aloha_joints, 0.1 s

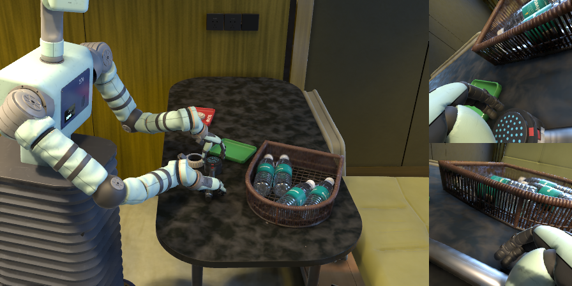R joints 57 13 -70 73 34 -42 97, 494 143 17, -10 56 -82, 98 19 1, 43, tips 13 11 104, 18 67 105, 4 67 105. L joints 18 23 -13 112 35 -124 106, 463 293 56, 0 0 -100, -69 -72 0, 64, tips 13 -1 105, 18 -78 105, 3 -77 105. Torso joints 245. Base. Camera 837 -1365 1041, -19 86 -48, 97 23 3
[0.309, 0.403, -0.234, 1.957, 0.610, -2.168, 1.853, 0.79, 0.013, -0.001, 0.105, 0.018, -0.078, 0.105, 0.003, -0.077, 0.105, 0.991, 0.227, -1.224, 1.274, 0.591, -0.728, 1.696, 0.53, 0.013, 0.011, 0.104, 0.018, 0.067, 0.105, 0.004, 0.067, 0.105, 0.245, 0.000, 0.000, 0.000]

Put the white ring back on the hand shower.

[0.299, 0.386, -0.193, 2.009, 0.639, -2.233, 1.842, 0.92, 0.013, 0.006, 0.105, 0.018, -0.085, 0.105, 0.003, -0.084, 0.105, 0.992, 0.223, -1.227, 1.266, 0.595, -0.723, 1.694, 0.54, 0.013, 0.011, 0.104, 0.018, 0.067, 0.105, 0.003, 0.068, 0.106, 0.245, 0.000, 0.000, 0.000]
